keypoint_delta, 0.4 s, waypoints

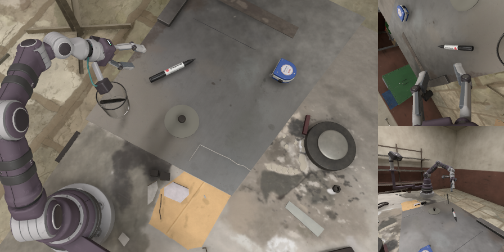R -106 618 360, 62 72 31, -58 68 -45, 44. Camera 801, 4 95 30, 100 -4 0

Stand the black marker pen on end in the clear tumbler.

R536537525451520542540479471
